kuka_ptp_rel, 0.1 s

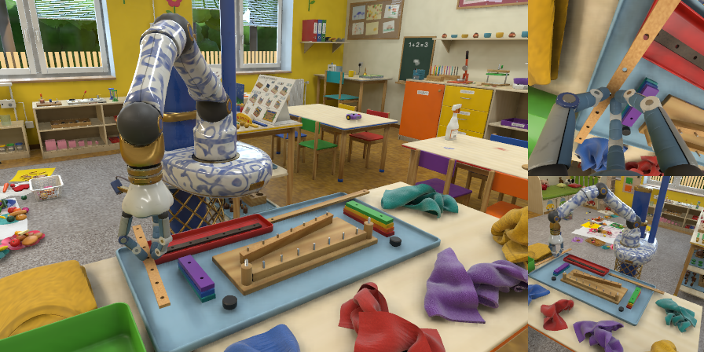R joints 55 47 13 78 -12 56 -115, 437 -412 83, 0 0 -100, 26 96 0, 6, tips 0 -19 146, 6 3 146, -6 3 146. Torso joints 464. Base. Camera 1041 -669 466, -70 63 -34, 67 74 1

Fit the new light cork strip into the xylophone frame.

PTP_REL {A1 -2.67, A2 -2.02, A3 -1.05, A4 1.24, A5 1.18, A6 0.51, A7 7.09}
GRIP(0.0)
